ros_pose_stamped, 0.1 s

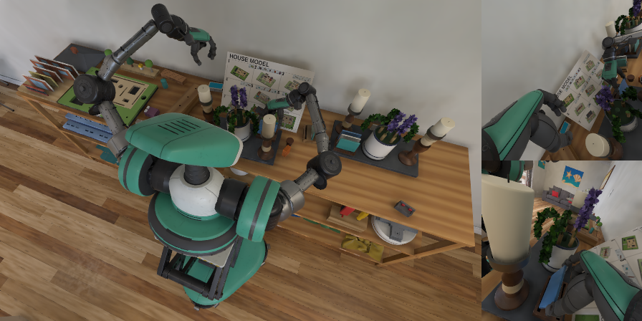R 529 -95 913, -34 10 -94, -4 99 12, 55, tips 15 -1 125, 15 94 126, 6 45 64, -10 43 57, -22 41 52. L 509 176 1200, 4 -1 -100, -89 46 -4, 38, tips 15 -21 124, 24 -73 125, 6 -74 125, -10 -40 66, -22 -39 59. Base. Camera -168 -256 1815, 45 20 -87, 37 -93 -2
right_pose: {position: {x: 0.5295, y: -0.0946, z: 0.9129}, orientation: {x: 0.032, y: -0.983, z: -0.058, w: 0.169}}
right_gripper: {position: 0.0555}
right_thumb: {thumb_x: 0.0153, thumb_y: -0.0011, thumb_z: 0.1253}
right_index: {index_x: 0.0153, index_y: 0.0939, index_z: 0.1264}
right_middle: {middle_x: 0.0065, middle_y: 0.0448, middle_z: 0.0638}
right_ring: {ring_x: -0.0097, ring_y: 0.0426, ring_z: 0.0566}
right_little: {little_x: -0.0220, little_y: 0.0413, little_z: 0.0518}
left_pose: {position: {x: 0.5088, y: 0.1758, z: 1.2002}, orientation: {x: -0.521, y: 0.853, z: -0.012, w: 0.014}}
left_gripper: {position: 0.0379}
left_thumb: {thumb_x: 0.0152, thumb_y: -0.0205, thumb_z: 0.1242}
left_index: {index_x: 0.0239, index_y: -0.0734, index_z: 0.1250}
left_middle: {middle_x: 0.0064, middle_y: -0.0735, middle_z: 0.1253}
left_ring: {ring_x: -0.0097, ring_y: -0.0405, ring_z: 0.0663}
left_little: {little_x: -0.0216, little_y: -0.0393, little_z: 0.0593}
base: {forward: 0.0000, left: 0.0000, turn_left: 0.000}

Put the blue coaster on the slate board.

right_pose: {position: {x: 0.5237, y: -0.0955, z: 0.9142}, orientation: {x: 0.035, y: -0.989, z: -0.060, w: 0.133}}
right_gripper: {position: 0.0403}
right_thumb: {thumb_x: 0.0160, thumb_y: 0.0179, thumb_z: 0.1263}
right_index: {index_x: 0.0160, index_y: 0.0759, index_z: 0.1276}
right_middle: {middle_x: 0.0065, middle_y: 0.0446, middle_z: 0.0645}
right_ring: {ring_x: -0.0098, ring_y: 0.0428, ring_z: 0.0564}
right_little: {little_x: -0.0217, little_y: 0.0412, little_z: 0.0524}
left_pose: {position: {x: 0.5087, y: 0.1757, z: 1.2003}, orientation: {x: -0.521, y: 0.853, z: -0.012, w: 0.015}}
left_thumb: {thumb_x: 0.0153, thumb_y: -0.0204, thumb_z: 0.1241}
left_index: {index_x: 0.0239, index_y: -0.0732, index_z: 0.1250}
left_middle: {middle_x: 0.0059, middle_y: -0.0730, middle_z: 0.1253}
left_ring: {ring_x: -0.0098, ring_y: -0.0408, ring_z: 0.0659}
left_little: {little_x: -0.0212, little_y: -0.0394, little_z: 0.0595}
base: {forward: 0.0000, left: 0.0001, turn_left: 0.000}
